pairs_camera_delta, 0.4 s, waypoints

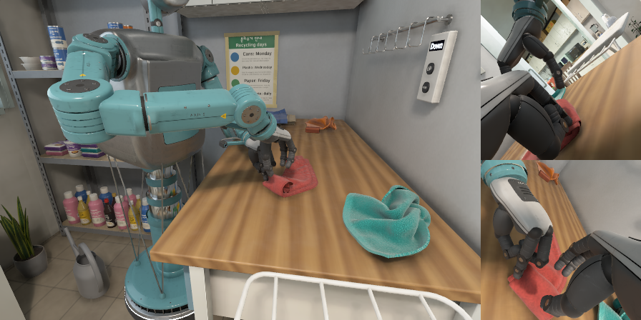R 98 18 648, 13 88 46, 71 -40 58, 43, tips 15 18 124, 21 75 125, 4 76 125. L 74 48 703, 23 95 -19, -32 26 91, 0, tips 21 -44 80, 17 -47 124, 6 -43 74. Base. Camera 1163, -2 -93 -36

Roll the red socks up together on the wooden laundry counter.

R: position x=-2 y=+0 z=-1 rotation rx=+1.8 ry=+0.7 rz=-2.1 grip=+1 thumb thumb_x=+0 thumb_y=+0 thumb_z=+0 index index_x=+0 index_y=+0 index_z=+0 middle middle_x=+0 middle_y=+0 middle_z=+0 | L: position x=+0 y=+0 z=+0 thumb thumb_x=+0 thumb_y=+0 thumb_z=+0 index index_x=+0 index_y=-1 index_z=+1 middle middle_x=+0 middle_y=+0 middle_z=+0 | base forward=+0 left=+0 turn_left=+0.0
